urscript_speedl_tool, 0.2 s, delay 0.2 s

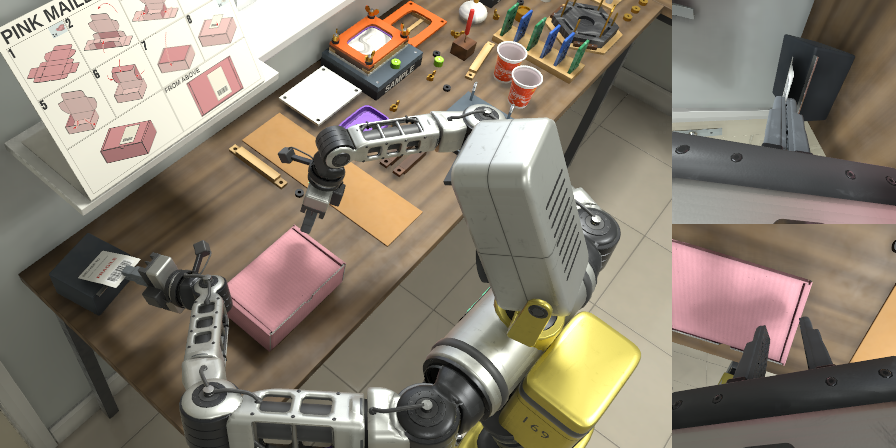R 36 1153 864, -18 98 -7, 21 10 97, 34. L -302 1178 734, -82 38 43, 33 93 -17, 0. Base. Camera 1303, 6 80 59, 100 -8 0

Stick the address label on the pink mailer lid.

speedl(in_tool([0.000, 0.000, 0.000, 0.00, 0.00, 0.00]), a=5) # right
rq_move(175) # right
speedl(in_tool([0.000, -0.027, -0.165, 0.00, 0.00, 0.00]), a=5) # left
rq_move(255) # left
set_base([0.000, 0.000, 0.00])
